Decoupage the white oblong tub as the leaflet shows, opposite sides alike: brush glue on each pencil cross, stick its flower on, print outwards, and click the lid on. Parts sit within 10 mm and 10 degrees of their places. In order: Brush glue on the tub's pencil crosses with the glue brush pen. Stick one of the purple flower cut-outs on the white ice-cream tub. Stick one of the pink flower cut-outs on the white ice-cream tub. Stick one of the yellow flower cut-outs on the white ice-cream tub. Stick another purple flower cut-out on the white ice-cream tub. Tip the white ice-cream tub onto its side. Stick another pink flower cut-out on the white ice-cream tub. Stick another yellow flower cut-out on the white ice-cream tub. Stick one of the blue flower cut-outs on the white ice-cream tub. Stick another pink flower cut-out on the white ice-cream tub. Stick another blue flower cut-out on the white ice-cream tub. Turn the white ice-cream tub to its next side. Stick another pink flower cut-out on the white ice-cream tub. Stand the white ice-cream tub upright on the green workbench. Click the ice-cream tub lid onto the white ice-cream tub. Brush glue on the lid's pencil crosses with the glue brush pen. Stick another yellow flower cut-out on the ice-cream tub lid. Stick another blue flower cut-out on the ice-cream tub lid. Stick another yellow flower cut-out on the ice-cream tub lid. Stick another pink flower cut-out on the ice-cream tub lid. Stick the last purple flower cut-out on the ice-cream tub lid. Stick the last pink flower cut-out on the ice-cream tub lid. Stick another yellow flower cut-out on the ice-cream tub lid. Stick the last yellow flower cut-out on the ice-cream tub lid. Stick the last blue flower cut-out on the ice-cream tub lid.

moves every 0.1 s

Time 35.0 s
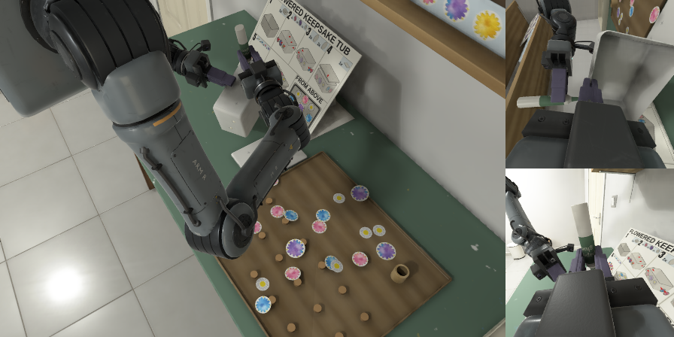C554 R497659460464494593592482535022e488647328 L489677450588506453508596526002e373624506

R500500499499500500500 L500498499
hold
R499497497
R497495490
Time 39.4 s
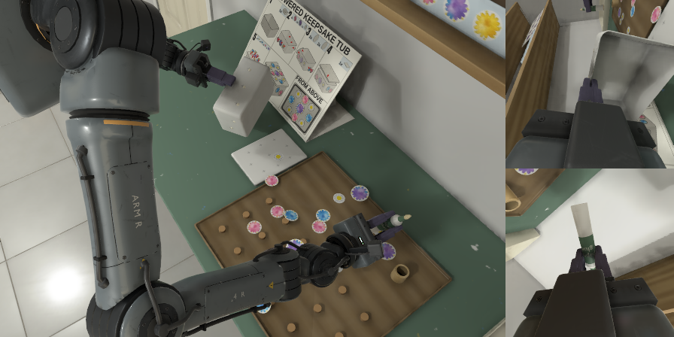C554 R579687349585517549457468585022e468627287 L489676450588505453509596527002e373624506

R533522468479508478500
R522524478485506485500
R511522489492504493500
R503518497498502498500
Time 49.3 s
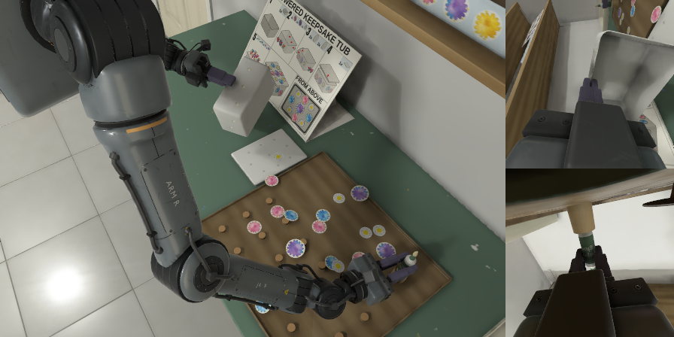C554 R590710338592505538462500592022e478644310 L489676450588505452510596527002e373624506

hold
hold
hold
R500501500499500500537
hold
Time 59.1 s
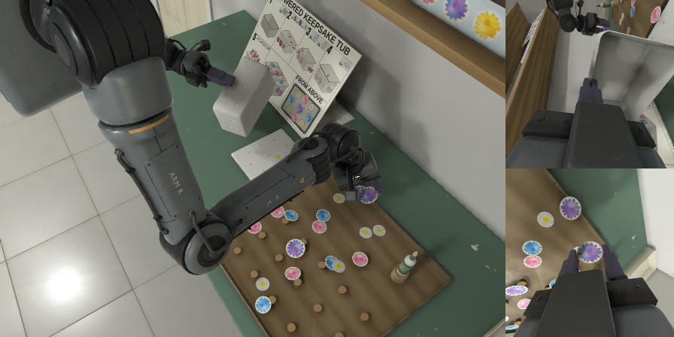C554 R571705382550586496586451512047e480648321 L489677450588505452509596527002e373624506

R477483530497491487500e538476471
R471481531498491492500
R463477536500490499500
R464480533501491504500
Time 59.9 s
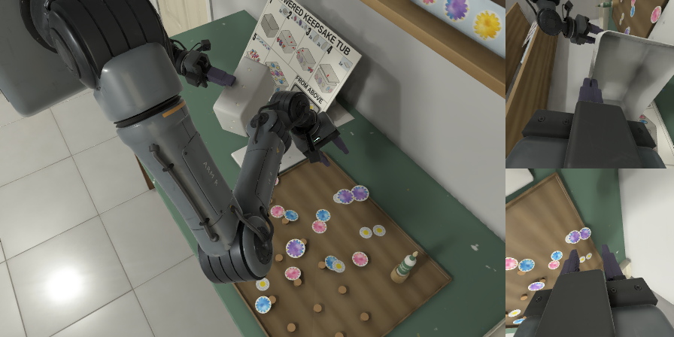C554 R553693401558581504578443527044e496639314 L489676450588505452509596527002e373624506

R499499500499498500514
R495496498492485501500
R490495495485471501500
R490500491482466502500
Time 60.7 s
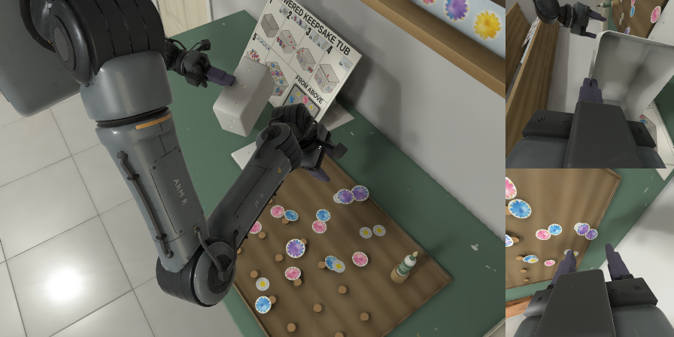C554 R549696394549586511536468587058e481640306 L489676450588505452509596527002e373624506

R491519474482466502500e491495488
R488517473485466504500e488497491
R485516474488466507500e492497492
R484515472490466508500
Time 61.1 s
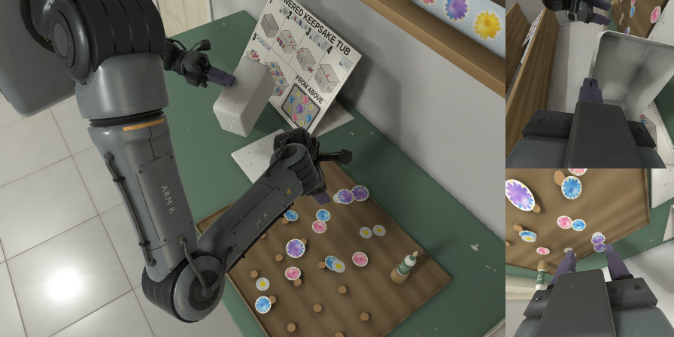C554 R544704383539591513485492599058e478638301 L489677450588505452509596527002e373624506

R483514469490466509500
R480514466490467509500
R479514465490467509500e517480483
R479514465490467509500e518481487
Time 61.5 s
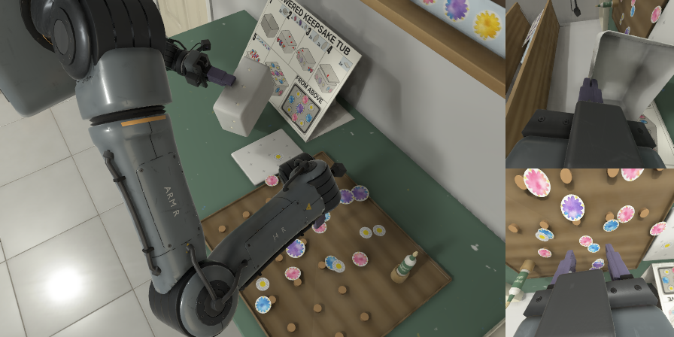C554 R534711367517598513433502574058e484630293 L489676450588505452509596527002e373624506

R481514468491468509500e518483491
R487518476493477507500
R492520484496487504500
R495513492498494502500
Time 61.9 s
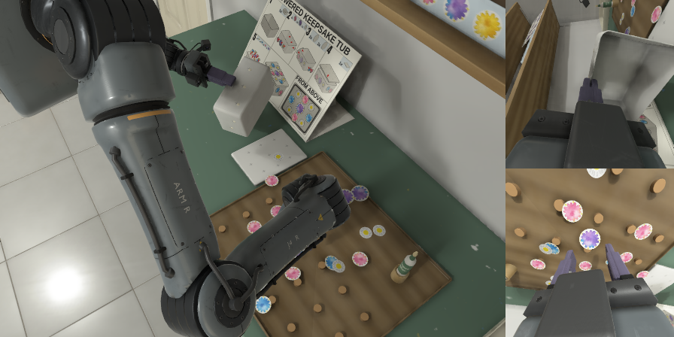C554 R528718355503600506411500545058e489625291 L489676450588505452510596527002e373624506

hold
hold
hold
R500508501500506498500
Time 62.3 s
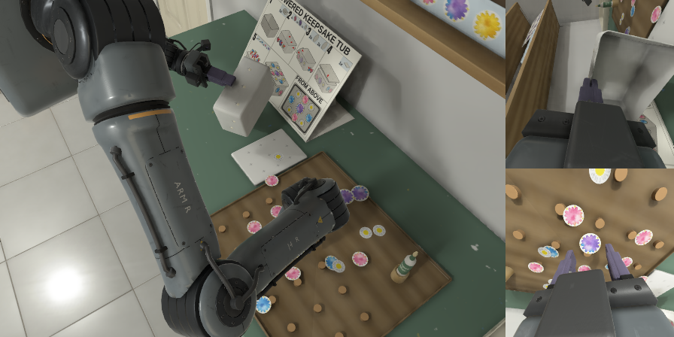C554 R528719355502600505410500544058e489625291 L489676450588505452510596527002e373624506

R499515501500512496500
R498518501500512497500
R500517501500509498500
R502514501500505498500
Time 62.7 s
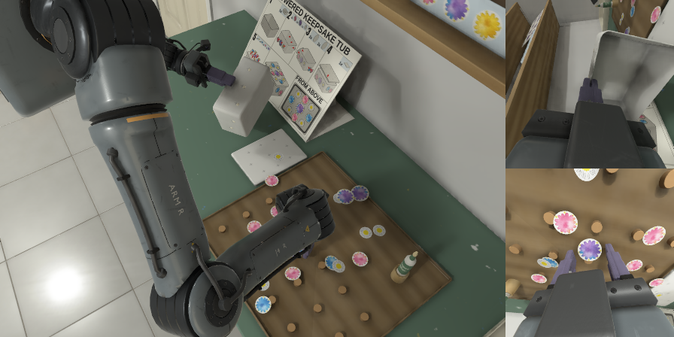C554 R528727355507600504418503558058e484628292 L489677450588505452509596527002e373624506

R501511501e495505503
hold
hold
R501500500
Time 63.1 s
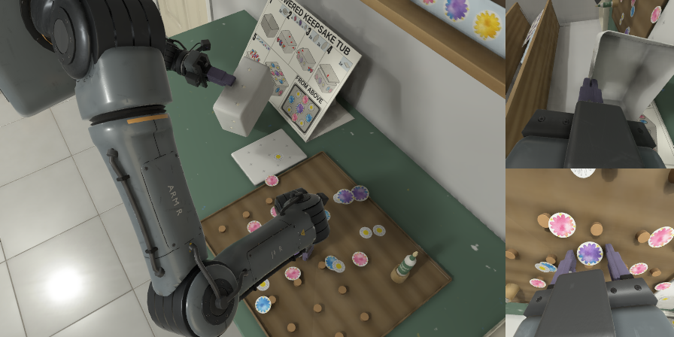C554 R528730355508600504419504559058e483630293 L489676450588505452509596527002e373624506

hold
R500500500
hold
hold
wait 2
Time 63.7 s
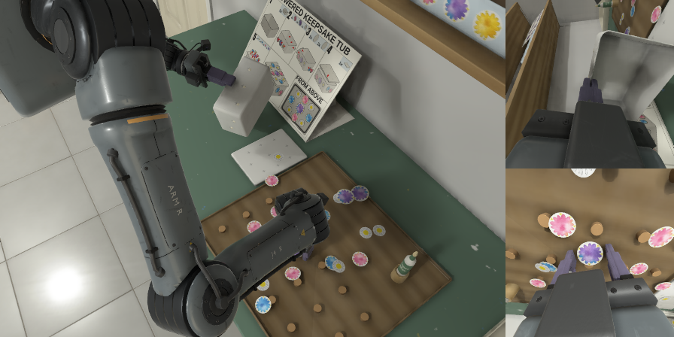C554 R528730355508600504419504559058e483630293 L489676450588505452509596527002e373624506

R500500500500500500486
hold
hold
hold
hold
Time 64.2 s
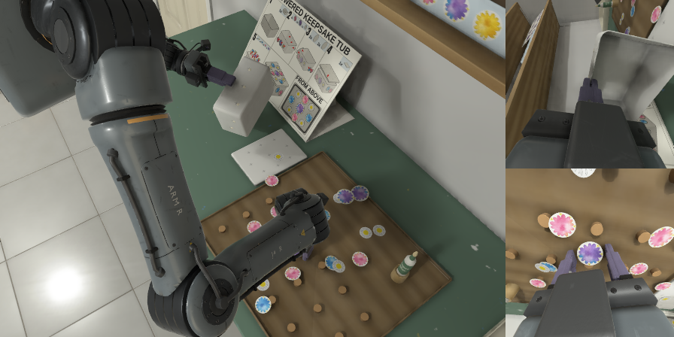C554 R528730355508600504419504559057e483630293 L489676450588505452509596527002e373624506

hold
hold
hold
hold
hold
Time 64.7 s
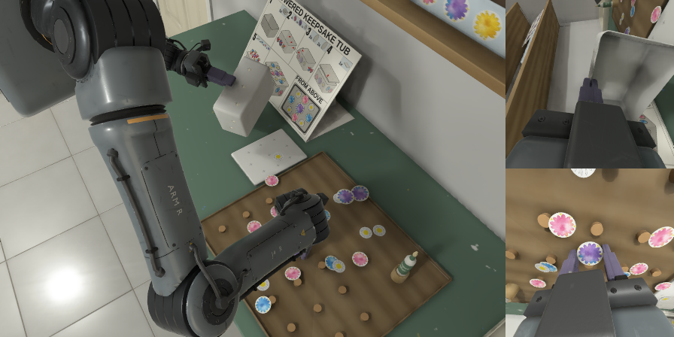C554 R528730355508600504419504559047e483630293 L489676450588505452509596527002e373624506

R499490500
R499479501501501501500
R500475506504510502500
R500475513507520504500
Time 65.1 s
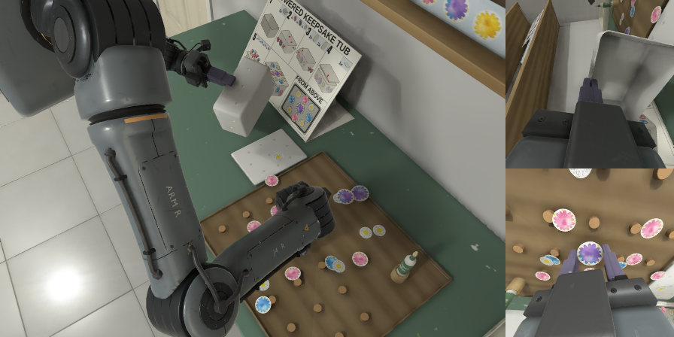C554 R528724356508600506421503561047e483628291 L489676450588505452509596527002e373624506

R500479520511528506500e486513509
R503482525513534508500e482517513
R503484527514537508500
R504485528514538508500
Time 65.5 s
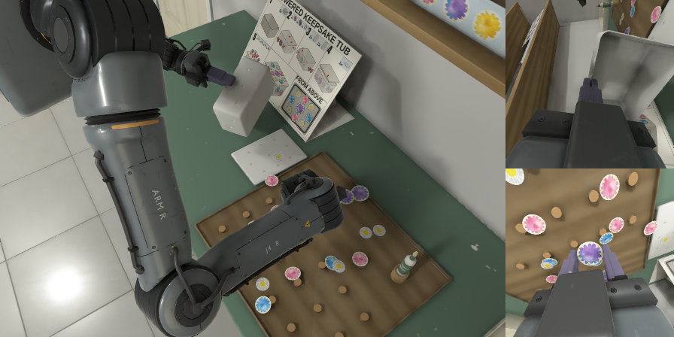C554 R529713367504597523464480591047e476634296 L489676450588505452509596527002e373624506

R504485527515537508500
R504484527514537507500e473516517
R502483528514537507500e468517520
R500482530514538508500e466515522
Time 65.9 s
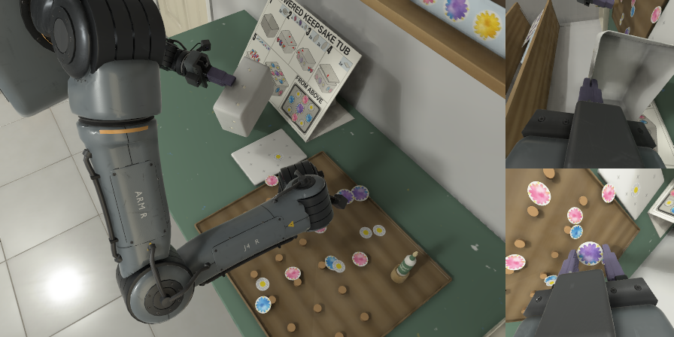C554 R530707378510592538515461591047e465641304 L489677450588505452510596527002e373624506

R498481530514538508500e462513525
R496480530514537508500e458512529
R493480529512537509500e459511534
R491481528509538512500e462509539
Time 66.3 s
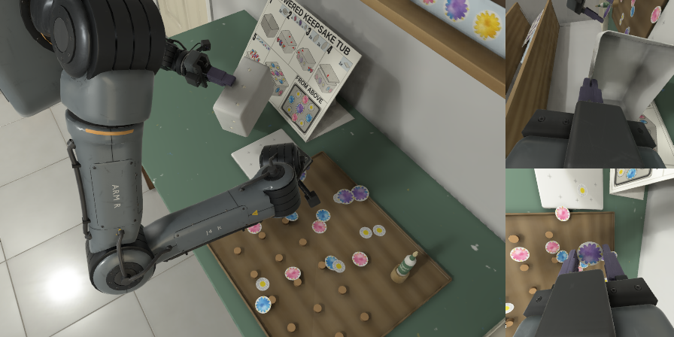C554 R529698391524585547566450556047e447647317 L489677450588505452510596527002e373624506

R489481528507539515500e466507544
R487481528506539517500e470504544
R485481529506538517500
R483480530506538517500
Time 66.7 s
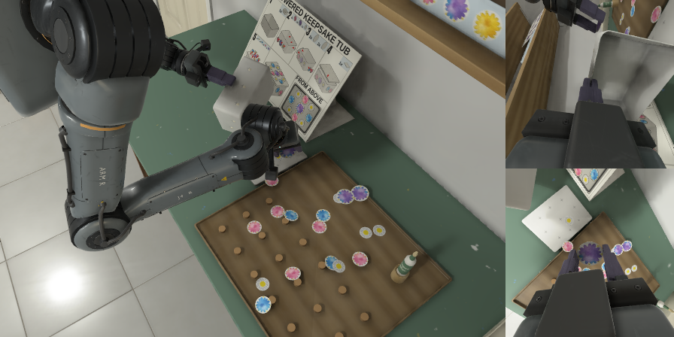C554 R523690404530587540594467501047e435649334 L489676450588505452510596527002e373624506

R480480529506538518500
R478480529506538518500
R477479531505538518500
R476479533506538518500
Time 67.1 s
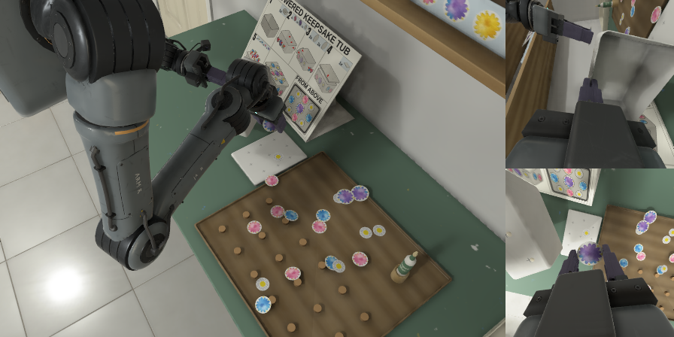C554 R513679419525592529578498438047e455651327 L489677450588505453509596527002e373624506

R475479534506539518500e533508528
R474478534506539519500e523507537
R475478534506539518500e517505539
R476480533506537517500e512503538
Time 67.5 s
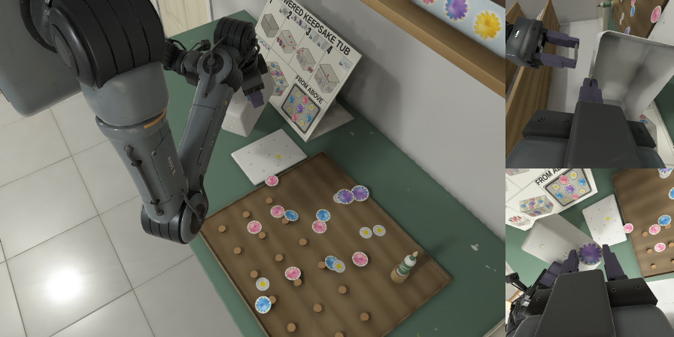C554 R503671432517595525534519408047e468654341 L489676450588505453510596527002e373624506

R480487530505531515500e507501531
R485496524504523511500e502500523
R492499513502512506500e500500511
R498500503501504502500e499500503
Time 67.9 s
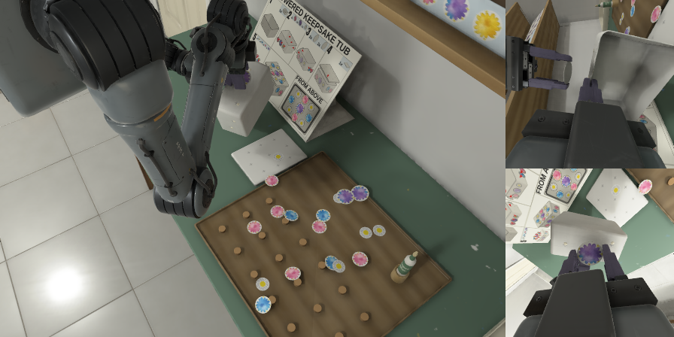C554 R495667444509596526488527404047e470654351 L489676450588505452509596527002e373624506

hold
hold
R501513505
R501525509
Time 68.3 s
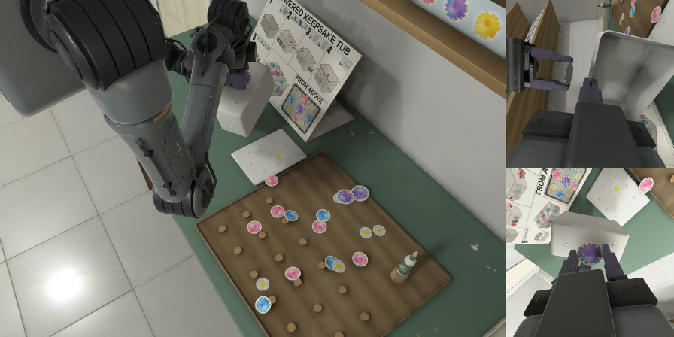C554 R495669444509596526487527405047e469654351 L489676450588505452509596527002e373624506

R501523508
R501516505
R501508502
hold
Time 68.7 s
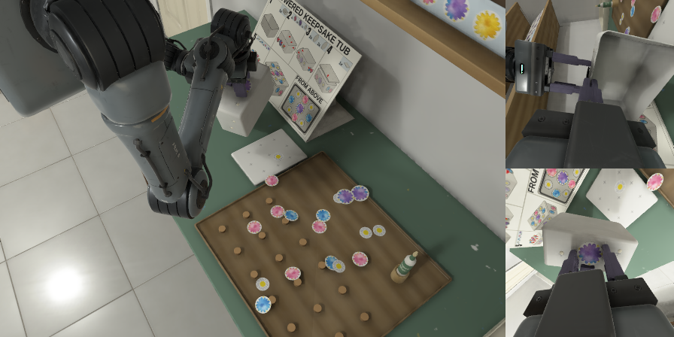C554 R495676447509596526487527405047e467654351 L489677450588505452509596527002e373624506

hold
R500500500500500500514
R500500500500500500508
hold
hold
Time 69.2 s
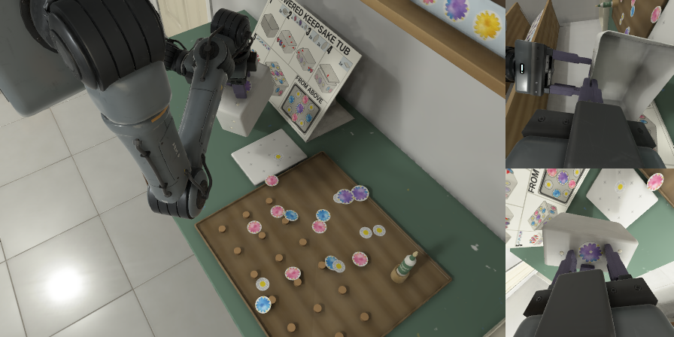C554 R495676447509596526487527405055e467654351 L489676450588505452509596527002e373624506

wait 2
R500499500
R500497499
R499499491
R498505477
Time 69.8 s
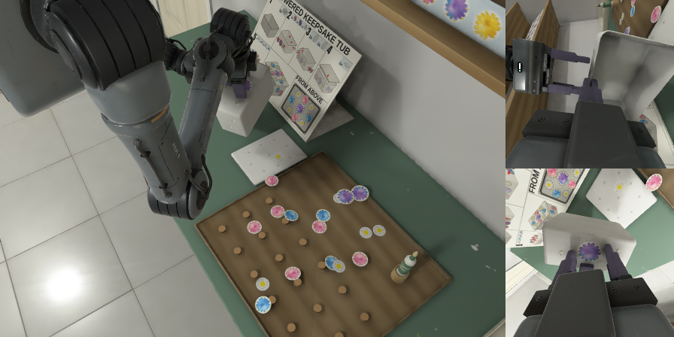C554 R495676445509596526487527405055e467654349 L489676450588505452510596527002e373624506

R498508475
R499509488
R500506500
hold
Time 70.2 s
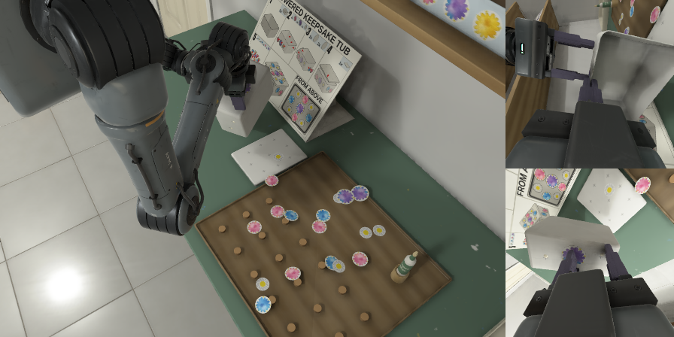C554 R495679439509596527487528405055e464654343 L489677450588505453509596527002e373624506

R500499499
R499495498
R502490492500499499500
R509486481500499498500
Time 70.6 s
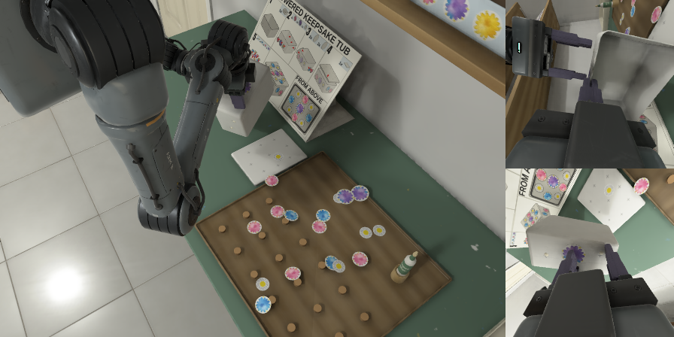C554 R494677438509596527488528405055e464654342 L489676450588505452510596527002e373624506

R516494467500499497500
R524507457501499497500
R529519454501499496500
R530526456500499495500
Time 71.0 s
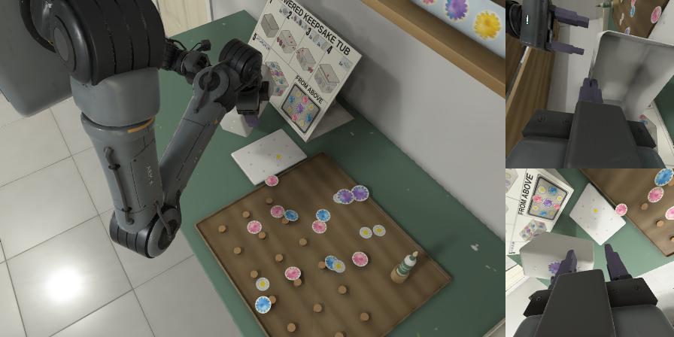C554 R505679420513595528491529405055e452652331 L489676450588505452510596527002e373624506

R527536462496501499500
R519548471490504505500
R513556483485506508500
R508558493483507510500
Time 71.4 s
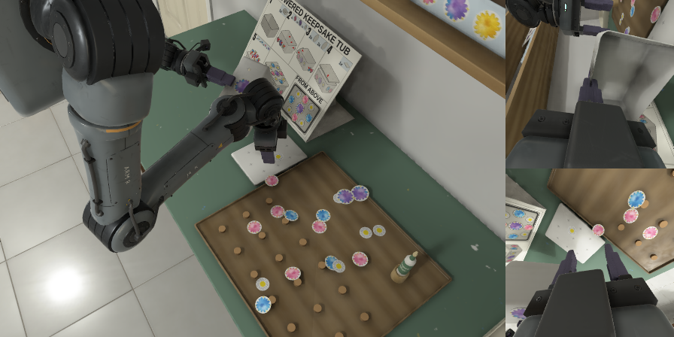C554 R513699407509599515486516402055e446652335 L489677450588505453509596527002e373624506

R503553499486506509500
R500543502492504505500
R499528500497502502500
R500512500
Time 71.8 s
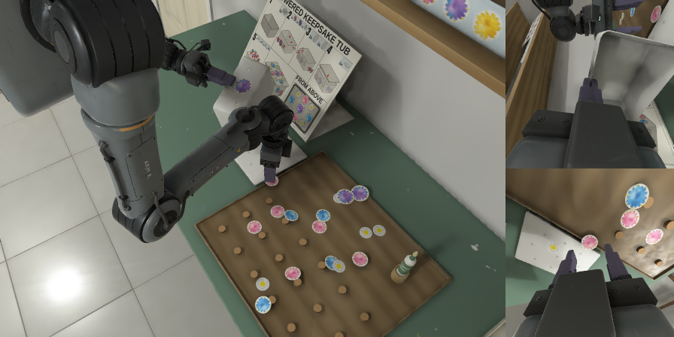C554 R514718407500600500478500402055e454654340 L489676450588505452509596527002e373624506

R500502500
hold
hold
R500510501500500500493
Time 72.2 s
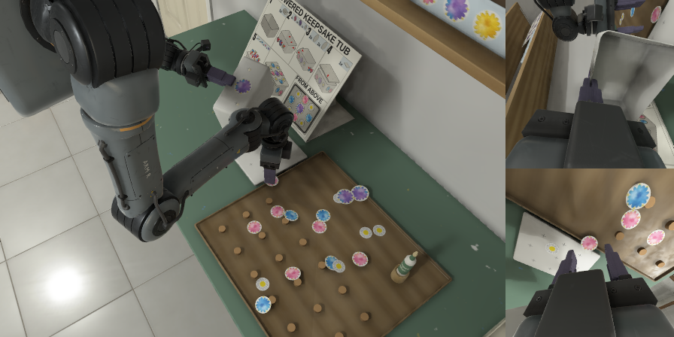C554 R514719407500600500478500402055e454654341 L489677450588505452509596527002e373624506

R501519501
R500520501
R500517500
R500512500
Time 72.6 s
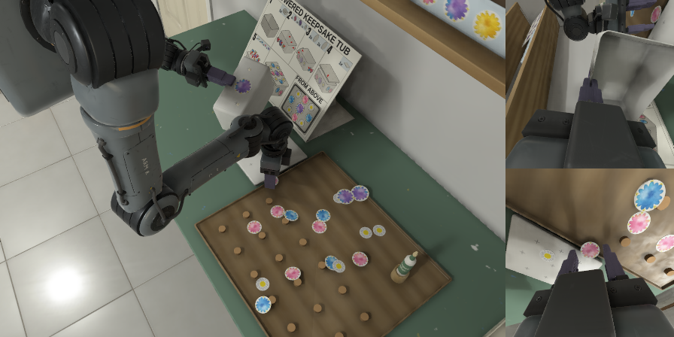C554 R514727407500600500478500402048e453654344 L489676450588505452509596527002e373624506

R500509500
R500505500
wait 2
R500501500
hold
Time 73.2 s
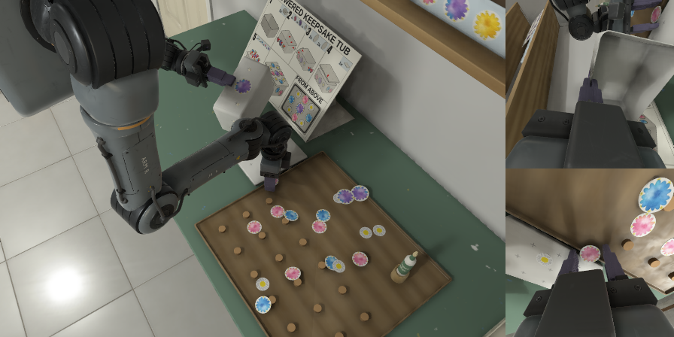C554 R514729407500600500478500402048e453654345 L489676450588505452509596527002e373624506

R500501500
hold
hold
R500501500499500500486
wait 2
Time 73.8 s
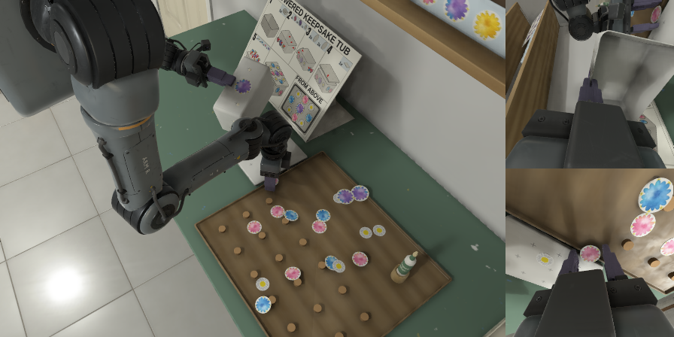C554 R514729407500600500479500402040e453654344 L489676450588505452509596527002e373624506

hold
hold
hold
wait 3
R500491499
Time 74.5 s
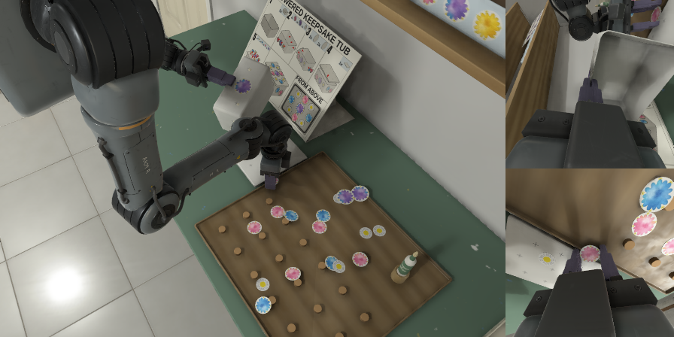C554 R514729407500600500479500402037e453654345 L489676450588505452509596527002e373624506

R499479498500500500500
R496465495501500499500
R491456491502500498500
R485449487502501497500
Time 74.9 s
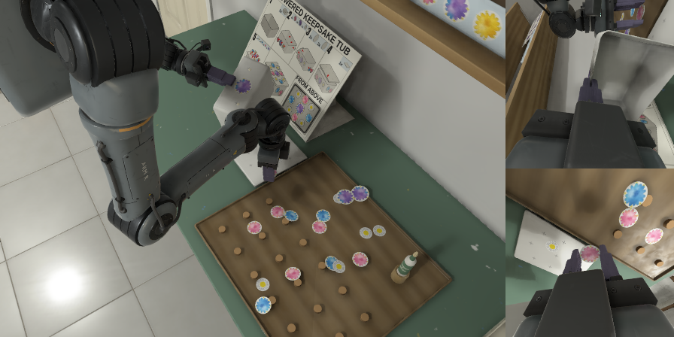C554 R512715405502600502479502402037e452653337 L489676450588505452510596527002e373624506

R481446487503502497500
R479447498505508498500
R478449513506516500500e516496483
R478454527509527503500e520501498
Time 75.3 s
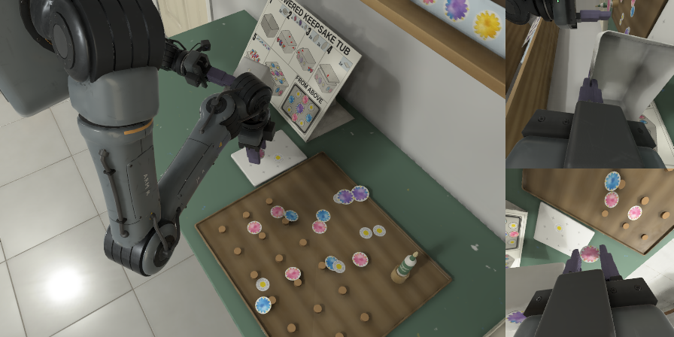C554 R504694403506600507470509405037e457650323 L489677450588505452509596527002e373624506

R479459536511536505500e523504511
R479461543512538506500e529505520
R480464546512537506500e533504525
R484475541510531506500
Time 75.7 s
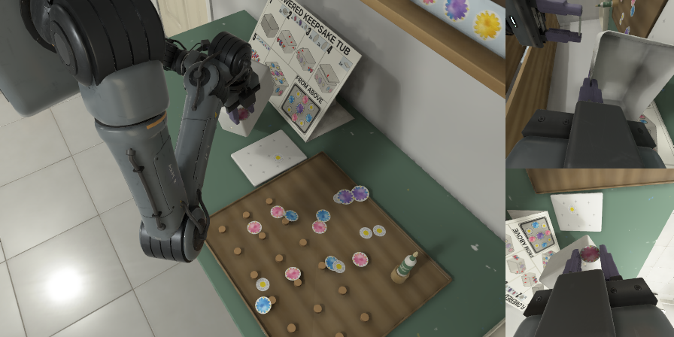C554 R495676420507598520425518436037e470652330 L489676450588505453509596527002e373624506

R489487532507523504500
R494495518504513502500
R499499506
hold
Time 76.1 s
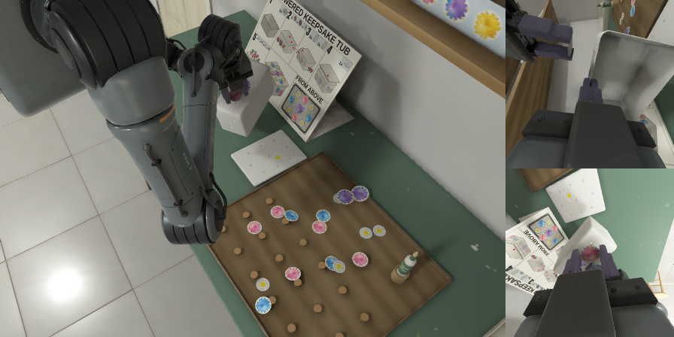C554 R491670431509596526409519462037e476652336 L489676450588505452510596527002e373624506

hold
R501513504
R502524507
R501523506
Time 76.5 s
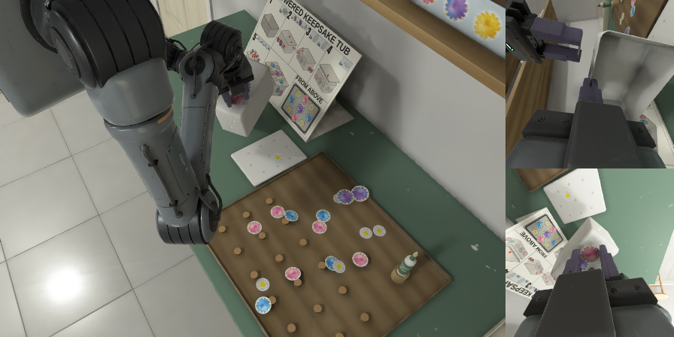C554 R491676433509596526409519462037e473653336 L489676450588505452509596527002e373624506

R502517504
R502508502
hold
R500500500
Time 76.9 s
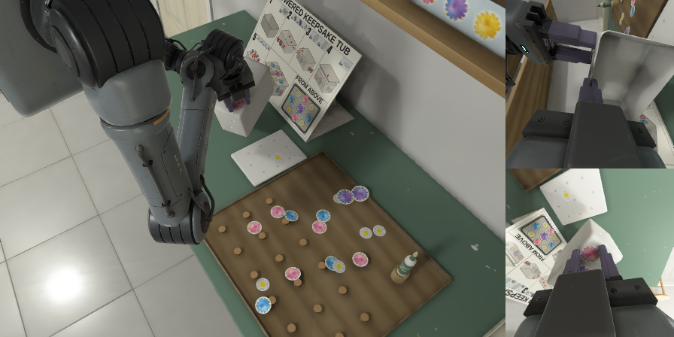C554 R492680434509596526409519462037e470653336 L489676450588505452509596527002e373624506

hold
R500500500500500500514
R500500500500500500508
hold
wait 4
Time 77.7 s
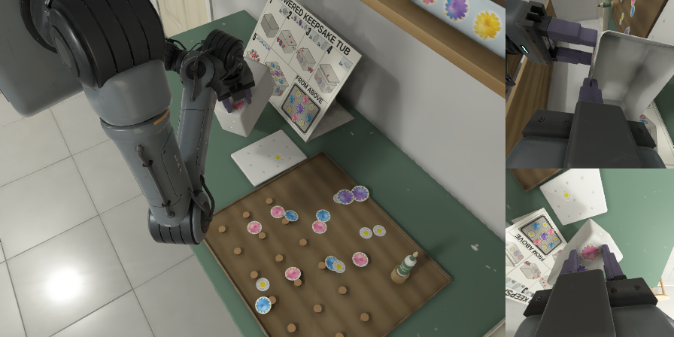C554 R492680434509596526409519462045e470653336 L489676450588505452509596527002e373624506

R500498500
R497496498
R487499494
R479504491
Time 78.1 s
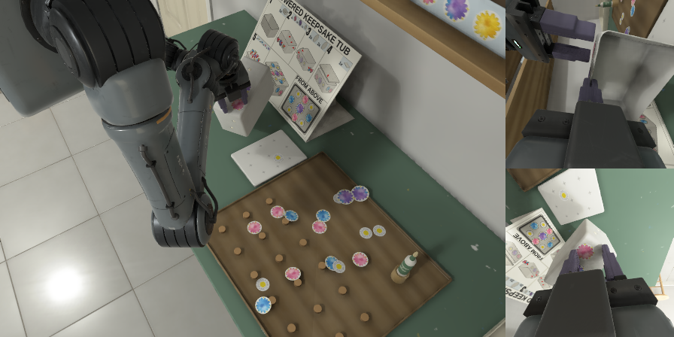C554 R489680433509596526409519462045e472653334 L489676450588505452510596527002e373624506

R485507494
R496507499
R500504502
hold
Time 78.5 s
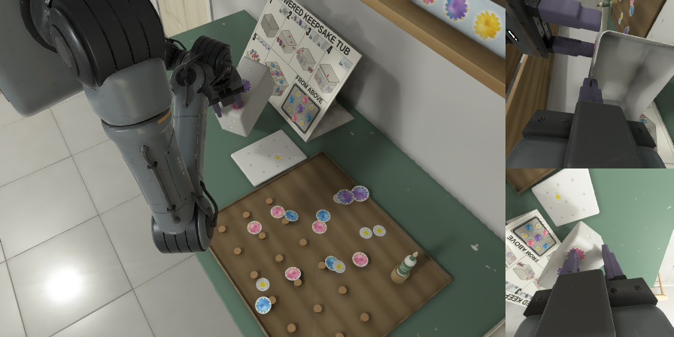C554 R486682431509596526409519462045e472652332 L489677450588505453509596527002e373624506

R499496499
R501492496499498500500
R513489492496490496500
R527490488493481492500
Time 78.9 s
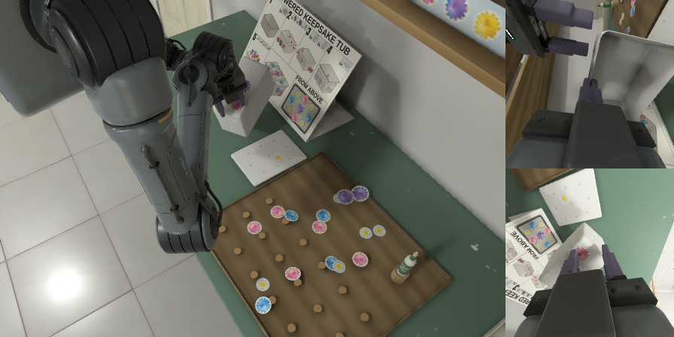C554 R489678429511597524415521452045e474652331 L489676450588505452509596527002e373624506

R543502486492475490500
R551517487491473490500
R545526492491470491500
R536529497491466493500
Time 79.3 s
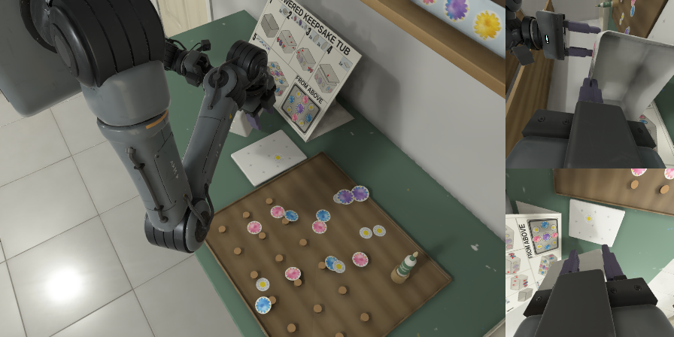C554 R510686424515597516448522417045e469653333 L489676450588505452509596527002e373624506

R524528500492461496500
R514525503493459499500
R508525505493458500500
R508526506493457500500
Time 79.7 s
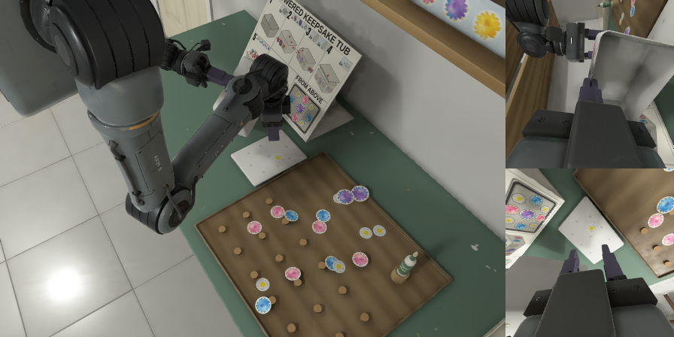C554 R515696425508599513500513401045e459654345 L489677450588505452509596527002e373624506

R507527505493458500500
R506527505493458500500
R505527505493458501500
R505526505493461501500
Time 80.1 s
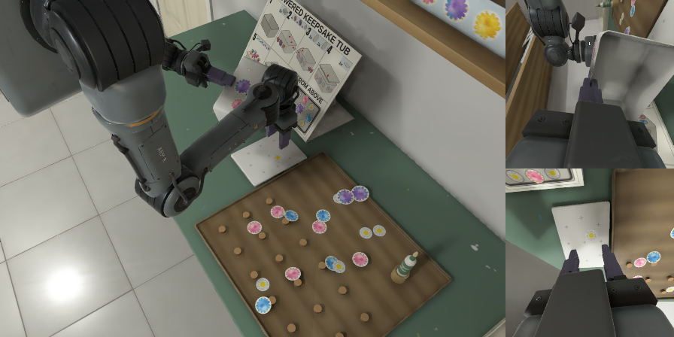C554 R518709427501600505561503421045e462654353 L489677450588505453509596527002e373624506

R505527504495471500500
R504526502497484500500
R501516501499493500500
R500505501
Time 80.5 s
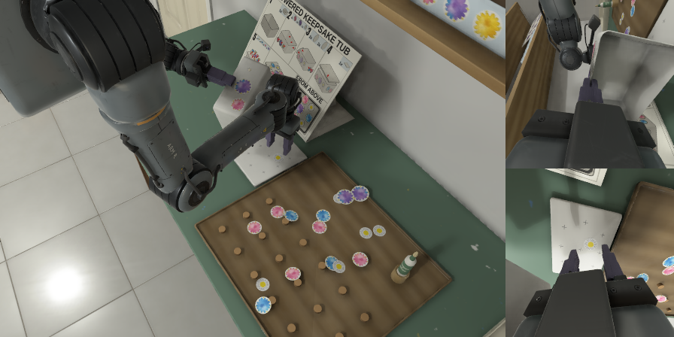C554 R520719429500600500582500443045e468654356 L489676450588505452509596527002e373624506

hold
hold
R500510499500501500497
R500520498
R500520497
